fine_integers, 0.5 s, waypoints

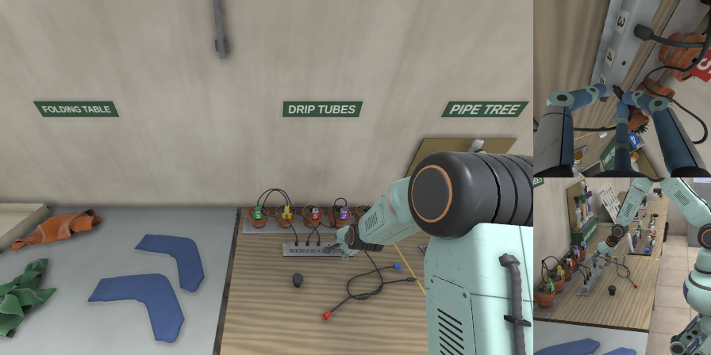R 552 -90 897, 57 -10 -82, 81 -13 58, 19, tips 0 -34 146, 7 5 145, -8 5 146. Base. Camera 59 210 1550, 82 0 -57, 0 -100 0
55211,-9002,89664,19985,16892,5305,1897,0,-3396,14634,697,492,14522,-846,528,14555,0,0,0

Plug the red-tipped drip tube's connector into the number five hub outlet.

55326,-9058,89636,22689,18231,2530,341,0,-3316,14616,138,127,14187,-444,303,14366,10,-3,0
